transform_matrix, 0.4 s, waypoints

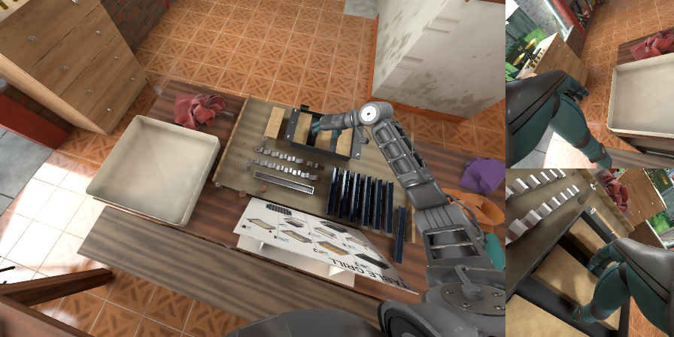R 548 -420 895, 14 -17 -98, 55 83 -7, 66, tips 15 6 125, 24 87 126, 7 87 125, -10 40 65. L 422 476 1226, 0 0 -100, -100 0 0, 96, tips 15 12 123, 21 -106 124, 4 -106 125, -13 -107 122. Base. Head -15 68. Camera 215 -15 1562, 36 -10 -93, -26 -97 0
right matrix: -0.825 0.548 0.136 0.548 0.526 0.834 -0.169 -0.420 -0.206 -0.069 -0.976 0.895; gripper: 0.066; thumb: 0.015 0.006 0.125; index: 0.024 0.087 0.126; middle: 0.007 0.087 0.125; ring: -0.010 0.040 0.065
left matrix: -0.001 -1.000 0.000 0.422 -1.000 0.001 0.000 0.476 0.000 0.000 -1.000 1.226; gripper: 0.096; thumb: 0.015 0.012 0.123; index: 0.021 -0.106 0.124; middle: 0.004 -0.106 0.125; ring: -0.013 -0.107 0.122
base: 0.000 0.000 0.000
head: -0.261 1.187

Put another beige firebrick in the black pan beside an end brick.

right matrix: -0.826 0.564 0.021 0.547 0.529 0.786 -0.320 -0.421 -0.197 -0.253 -0.947 0.903
